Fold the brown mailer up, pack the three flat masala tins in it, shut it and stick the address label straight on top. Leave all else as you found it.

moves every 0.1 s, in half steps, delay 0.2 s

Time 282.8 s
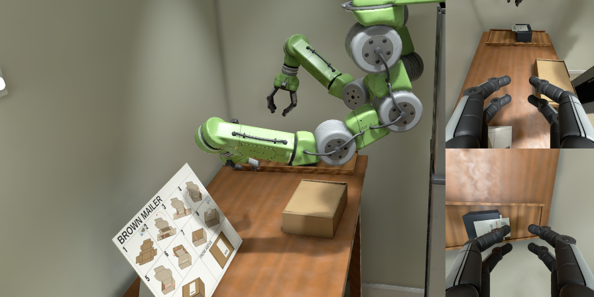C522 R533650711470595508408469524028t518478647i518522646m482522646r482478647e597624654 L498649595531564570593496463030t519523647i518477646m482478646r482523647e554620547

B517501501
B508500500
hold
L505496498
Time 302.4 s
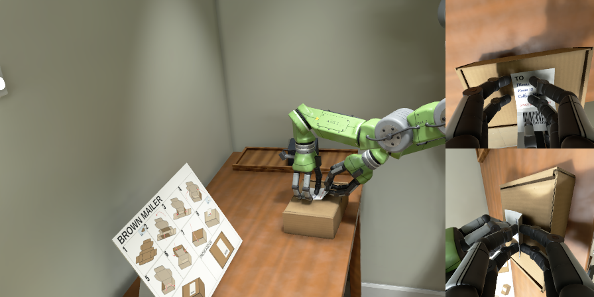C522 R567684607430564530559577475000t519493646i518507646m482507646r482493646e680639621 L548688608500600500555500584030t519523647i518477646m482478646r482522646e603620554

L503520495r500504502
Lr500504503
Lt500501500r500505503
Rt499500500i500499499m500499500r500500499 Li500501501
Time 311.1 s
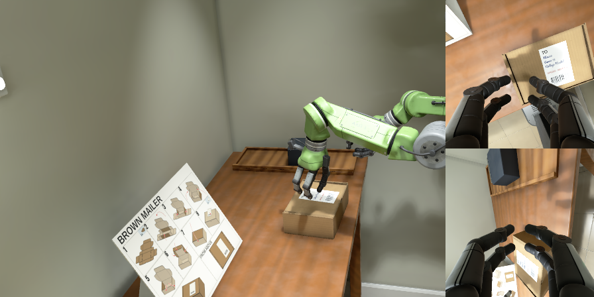C522 R594669646429564530559577475016t519484646i518517647m482516646r482484646e709626597 L544671581484597520573498568030t519523647i518477647m482477647r482523646e620624530

L491496491
L500500500
hold
hold
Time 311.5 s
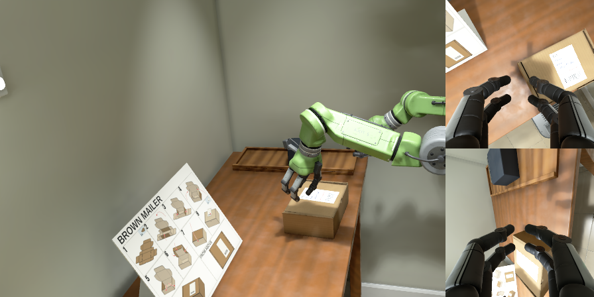C522 R594669646430564530559577475016t519484646i518517647m482516646r482484646e709626597 L538668576479594527578500563030t519523647i518477647m482477647r482523646e620625528

hold
hold
hold
hold
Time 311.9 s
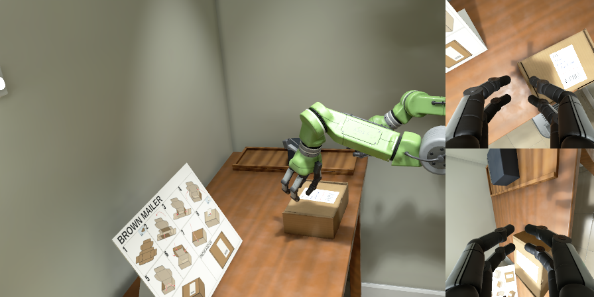C522 R594669646429564530559577475016t519484646i518517647m482516646r482484646e709626597 L538668576478594527578500563030t519523647i518477647m482477647r482523646e620625528

hold
hold
hold
hold
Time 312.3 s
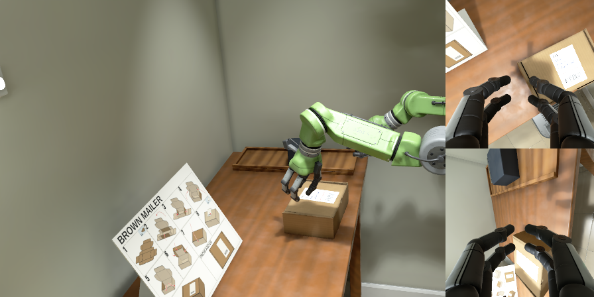C522 R594669646430564530559577475016t519484646i518517647m482516646r482484646e709626597 L538668576478594527578500563030t519523647i518477647m482477647r482523646e620625528

hold
hold
hold
hold
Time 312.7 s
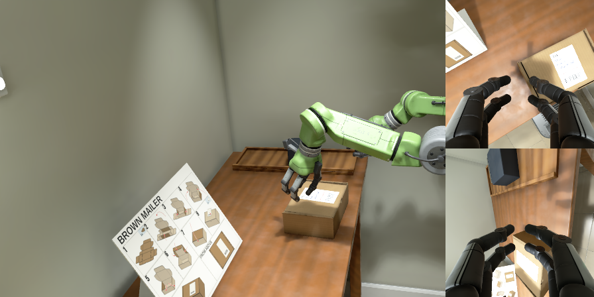C522 R594669646430564530559577475016t519484646i518517647m482516646r482484646e709626597 L538668576478594527578500563030t519523647i518477647m482477647r482523646e620625528

done
